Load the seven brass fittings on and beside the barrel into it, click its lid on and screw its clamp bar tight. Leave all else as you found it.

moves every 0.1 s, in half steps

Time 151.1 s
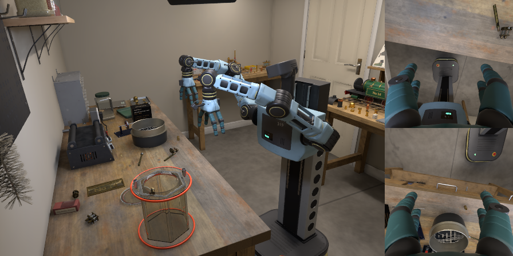C522 R487612635500600500551500414112t519434631i519566631m481566631r481434631e554581663 L512615530500600500449500586112t519566631i519434631m481434631r481566631e583588516

R504498500 L504500500
R502496500 L504496500
R502488500e498490500 L504490498e498492502
R502476498e498478500 L504478498e498480500
R504464498e498464500 L504464498e500464500
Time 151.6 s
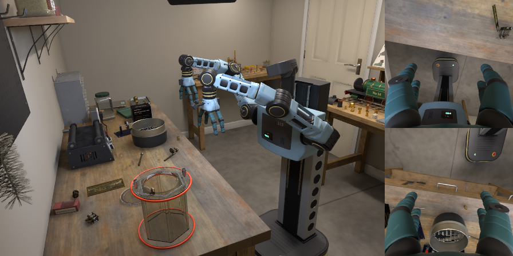C522 R487611635500600500551500414112t519434631i519566631m481566631r481434631e554580663 L512614530500600500449500586112t519566631i519434631m481434631r481566631e582587516

R504452498e498452500 L504452500e498456502
R504440500e498444498 L504440500e496452506
R504428500e498438494 L504430500e492452514
R504430500e498438496 L504432500e492450510
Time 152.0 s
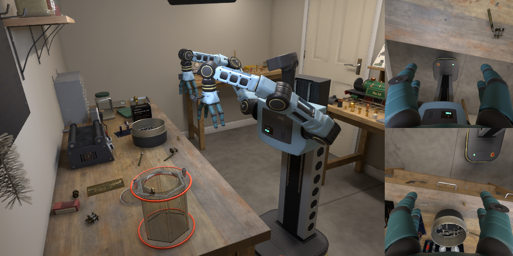C522 R487602635500600500551500414112t519434631i519566631m481566631r481434631e554572663 L512605530500600500449500586112t519566631i519434631m481434631r481566631e582579517

R504432498e498440496 L504434500e494448510
R504438498e498442498 L504438498e496446504
R502438500e498442498 L504440498e498446504
R502442500e498444500 L504444498e498444500
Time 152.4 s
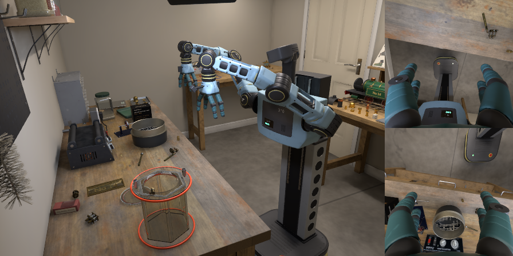C522 R487592635500600500551500414112t519434631i519566631m481566631r481434631e554562663 L512594530500600500449500586112t519566631i519434631m481434631r481566631e582570518

R502442500e498442500 L504444500e498444500
R504440498e498442500 L504442500e498442500
R504438498e498440500 L504440500e498442502
R504438498e498440500 L506438498e498442502
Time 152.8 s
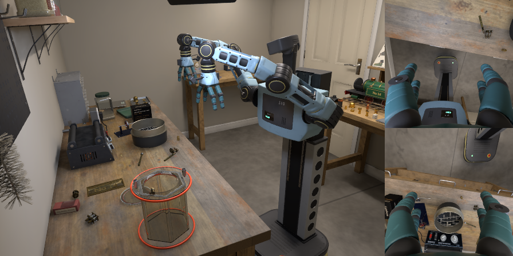C522 R487583635500600500551500414112t519434631i519566631m481566631r481434631e554553663 L512585530500600500449500586112t519566631i519434631m481434631r481566631e582561517

R504440500e498442500 L506440498e498444502
R504440500e498442498 L506440498e498446502
R504442500e498444498 L504442498e498446502
R504440500e498442498 L504442500e498446504
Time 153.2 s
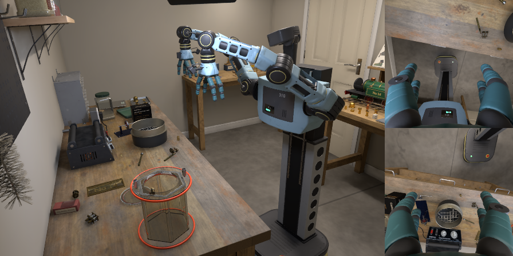C522 R487573635500600500551500414112t519434631i519566631m481566631r481434631e554544663 L512576530500600500449500586112t519566631i519434631m481434631r481566631e582551517

R504440498e498442500 L504442500e498446504
R504440498e498442500 L504442500e498444502
R504440498e498442500 L504440498e498444500
R504442500e498442500 L504442498e500442498
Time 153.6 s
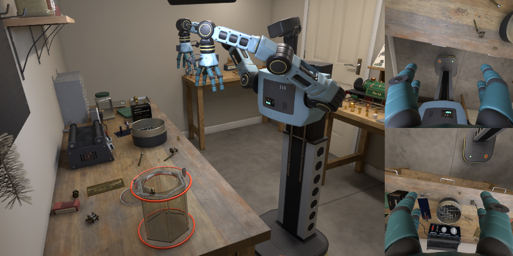C522 R487564635500600500551500414112t519434631i519566631m481566631r481434631e554534663 L512566530500600500449500586112t519566631i519434631m481434631r481566631e582542517

R502446500e498444502 L506448498e502438494
R504456500e498450504 L506458500e506440490
R504470500e498464504 L506470500e504456492
R504482498
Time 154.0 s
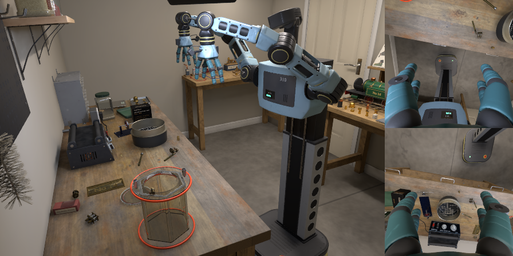C522 R487557635500600500551500414112t519434631i519566631m481566631r481434631e554526663 L512559530500600500449500586112t519566631i519434631m481434631r481566631e582532516

hold
hold
L504498498
hold
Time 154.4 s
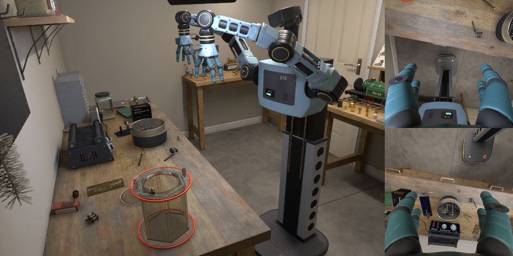C522 R487556635500600500551500414112t519434631i519566631m481566631r481434631e554525663 L512558530500600500449500586112t519566631i519434631m481434631r481566631e583531516

R504498500
hold
R504498500 L514494496500500502500
L526490490500500506500
L554478479498502514500
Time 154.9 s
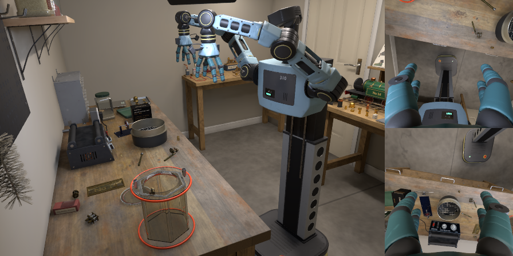C522 R487556635500600500551500414112t519434631i519566631m481566631r481434631e554525663 L514558529499600500449500586112t519566631i519434631m481434631r481566631e584529514

L586464463496504522500
L615452447496504530500
L629446435496506534500
L631446425496506536500e657476384
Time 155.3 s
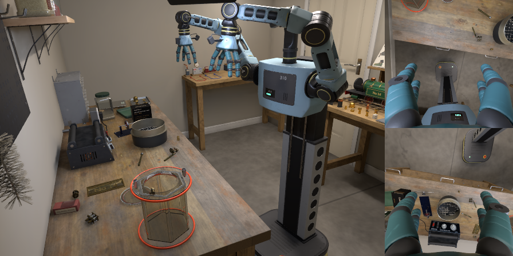C522 R487556635500600500551500414112t519434631i519566631m481566631r481434631e554525663 L530551521482598497451494587112t519566631i519434631m481434631r481566631e606516499

L623446415494506534500e639512376
L611446403494506534500e619544371
L601446391494506534500e607562381
L591448379494504534500e595576393
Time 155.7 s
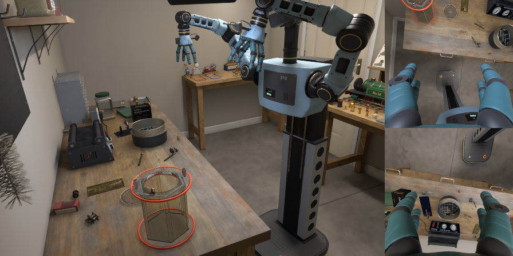C522 R487556635501600500551500414112t519434631i519566631m481566631r481434631e554525663 L547542506463593495457487589112t519566631i519434631m481434631r481566631e628520479

L583448371494504532500
L575450363492504530500
L566452359492504530500
L558454357494504530500
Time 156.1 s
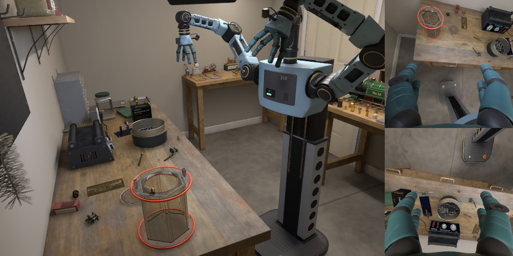C522 R487556635500600500551500414112t519434631i519566631m481566631r481434631e554525663 L557535487448585494461483591112t519566631i519434631m481434631r481566631e642532466

L554456357494502528500
L552458357494502528500
L549460363494502526500
L543466380494502522500
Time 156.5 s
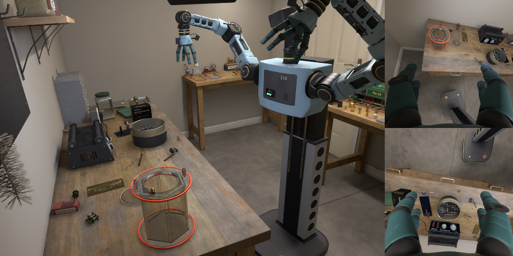C522 R487556635500600500551500414112t519434631i519566631m481566631r481434631e554525663 L565527463434575493467479592112t519566631i519434631m481434631r481566631e650543461

L533472408496502518500
L521482442
L510490470498500506500
hold
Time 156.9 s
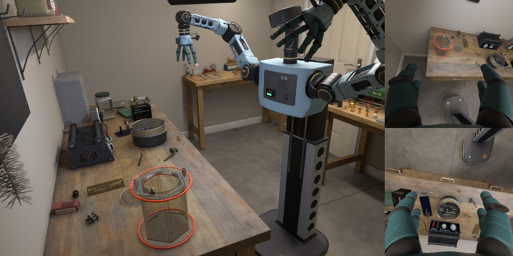C522 R487556634500600500551500414112t519434631i519566631m481566631r481434631e554525663 L568524453429570493469478593112t519566631i519434631m481434631r481566631e653546460

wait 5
L504498502
hold
hold
hold
hold
R502498500500496502500
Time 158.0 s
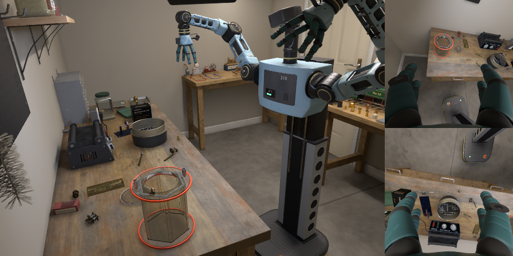C522 R487556635500600500551500414112t519434631i519566631m481566631r481434631e554525663 L568524453429570492469479593112t519566631i519434631m481434631r481566631e653546460

R500496496498486504500
R498494490496472506500e502498500
R496490482492454508500e502498498
R494486474490436512500e504496498
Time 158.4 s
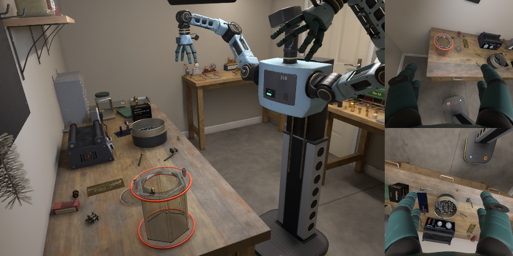C522 R486555633498600498562500421112t519434631i519566631m481566631r481434631e554525663 L568524453429570492469479593112t519566631i519434631m481434631r481566631e653546460

R492482466490420518500e506498498
R490478460490404524500e508498500
R490472454490392530500e508498500
R491468450492380536500e508496502
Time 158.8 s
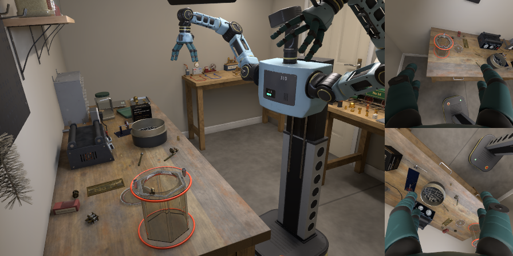C522 R484552627490599490591505459112t519434631i519566631m481566631r481434631e555525663 L568524453429570492469479593112t519566631i519434631m481434631r481566631e653547460

R491462444494370542500e510496502
R491458442497364548500e510496502 L504500502
R493454440501360556500e510498500
R495450438505360562500e512498502
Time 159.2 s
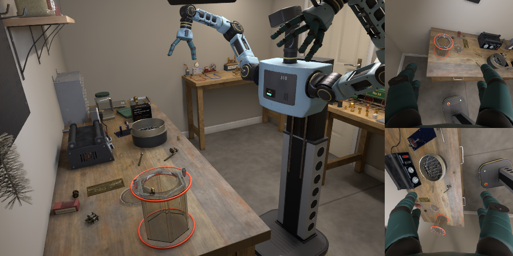C522 R482546617479595476592528529112t519434631i519566631m481566631r481434631e556524663 L568524453429570492469479593112t519566631i519434631m481434631r481566631e653547460

R499448438509360568500e512498502
R501446440511366570500e512498502
R505444442513372574500e512498502
R505444446515382574500e510498502
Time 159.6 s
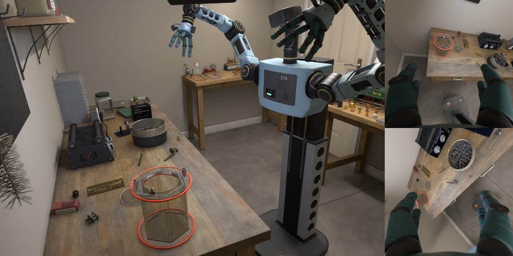C522 R482538608470588463542547577112t519434631i519566631m481566631r481434631e558523663 L569524453429570492469479593112t519566631i519434631m481434631r481566631e653547460

R507446450517392574500e510498502
R508450456517404570500e508500502
R508456462515416566500e508500502
R508460468513430558500e506500502
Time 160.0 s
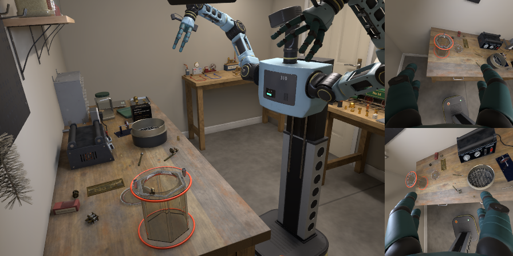C522 R482529599462577449466540585112t519434631i519566631m481566631r481434631e560523663 L569524453429570492469479593112t519566631i519434631m481434631r481566631e653547460

R508466474511444548500e506500502
R508474482510458538500e504500502 L502498502
R506482488508472526500e502500502
R504490494504484516500
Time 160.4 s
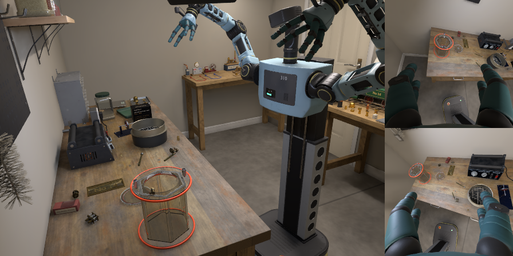C522 R483524595460572443438525575112t519434631i519566631m481566631r481434631e561523664 L569524453429570492469479593112t519566631i519434631m481434631r481566631e653547460

hold
hold
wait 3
R504500502
R506500504
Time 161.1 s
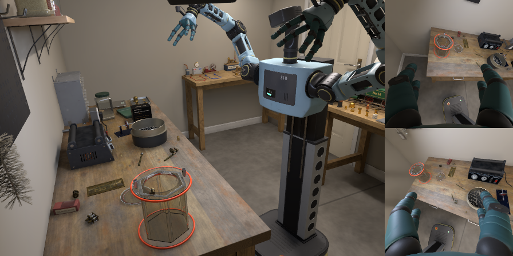C522 R483524594459570442434521572112t519434631i519566631m481566631r481434631e560523664 L569524453429570492469479593112t519566631i519434631m481434631r481566631e653547460

hold
R504498504
hold
hold
hold
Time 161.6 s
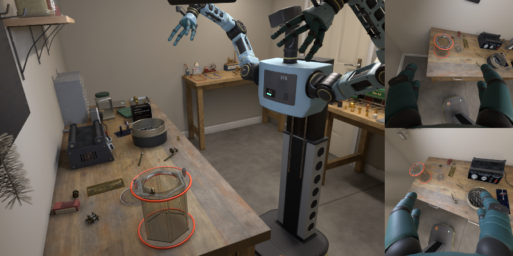C522 R483524595459570442434521572112t519434631i519566631m481566631r481434631e561523664 L569524453429570492469479593112t519566631i519434631m481434631r481566631e653547460

R502512500504500496500 L506506498504492498500
R502530500510502492500e482508502 L510516496510482496500
R502562500518502484500e466518506 L516532488522464494500
R500592500526504478500e452524507 L522548482532448490500
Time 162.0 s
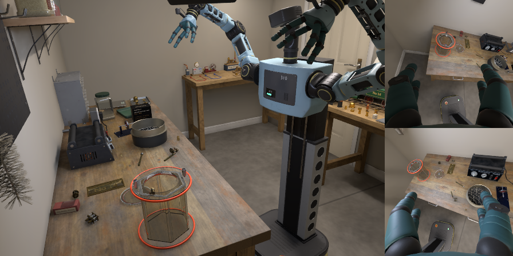C522 R484528595461574445435520573112t519434631i519566631m481566631r481434631e559524665 L570526452431571490461475589112t519566631i519434631m481434631r481566631e654547459

R500616500534506474500e456514498 L526560476542436488500
R500632500538506470500e456508488 L530568474546428487500
R502638500542508468500e454502478 L532570472548424487500
R502640498542508466500e452498469 L534572470548422487500
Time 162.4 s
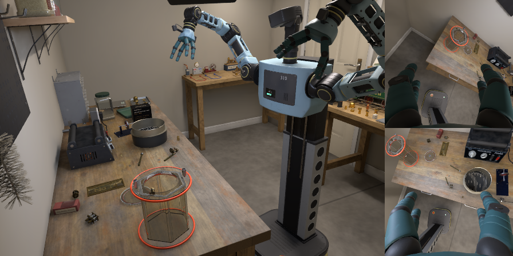C522 R483548595472588462440515579112t519434631i519566631m481566631r481434631e551526664 L574536448441579484431460560112t519566631i519434631m481434631r481566631e656551459

R500642498542508466500e442502463 L534572472546422487500
R500642498542506466500e438502457 L532572470544420486500
R500638498540506468500e432512457 L532572472542420488500
R500628500538506470500e437510453 L532572472538418488500
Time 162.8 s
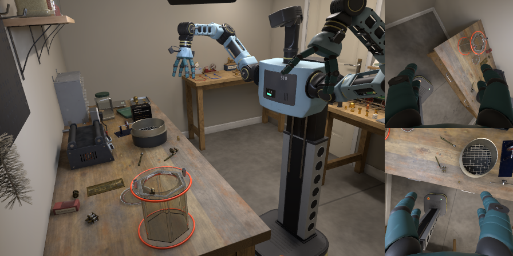C522 R483571594489598485445506583112t519434631i519566631m481566631r481434631e542527658 L579548443454587482411456514112t519566631i519434631m481434631r481566631e658555458

R500602500530506476500e444516461 L532574472536416490500
R502572502520504484500e456518474 L534574472532414488500
R504540502512502490500e472516488 L534572470530414490500
L534572472526412490500
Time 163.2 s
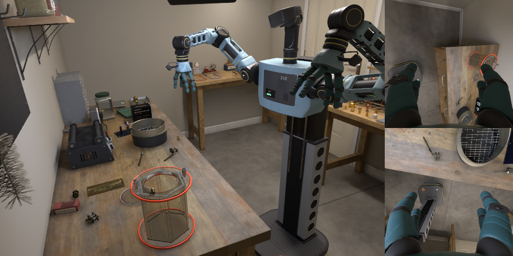C522 R483585595500600499448500585112t519434631i519566631m481566631r481434631e535529653 L584560438468593481414463464112t519566631i519434631m481434631r481566631e659559457

L532572472522412490500
L532572472520410488500
L532572470518410488500
L532572470518410488500
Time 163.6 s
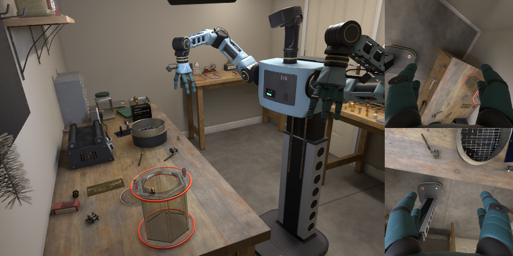C522 R484585595501600501448500585112t519434631i519566631m481566631r481434631e534530652 L590572433483597480440474424112t519566631i519434631m481434631r481566631e660563457

L530570472516414488500
L528566474514418488500
L524552480512434490500
L518538486508452494500
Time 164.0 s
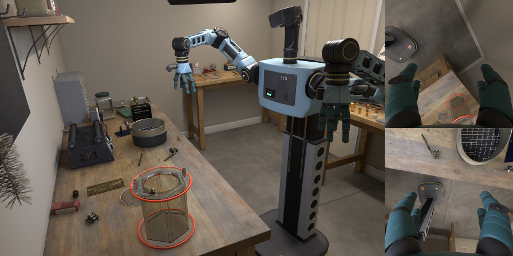C522 R484585595501600501448500585112t519434631i519566631m481566631r481434631e534530653 L594583428498599485479484403112t519566631i519434631m481434631r481566631e660565456

L512520492504472496500
hold
hold
hold
